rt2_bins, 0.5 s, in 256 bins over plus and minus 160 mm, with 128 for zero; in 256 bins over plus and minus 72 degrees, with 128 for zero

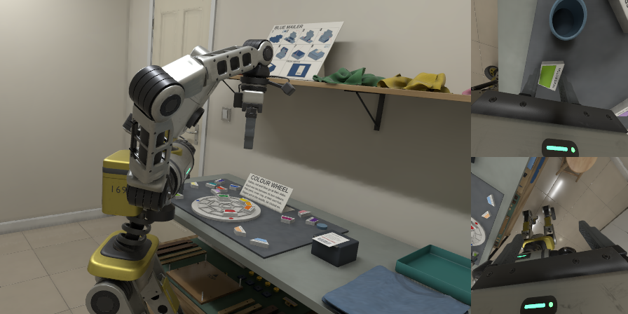R 283 -190 450, 0 0 -100, 0 -100 0, 110. L -20 619 29, 0 0 -100, 68 73 0, 37. Base. Camera 268 -1121 598, -1 98 -20, 100 3 9

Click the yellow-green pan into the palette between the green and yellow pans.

0 128 128 128 128 128 128 0 133 128 150 128 128 129 193 128 128 128
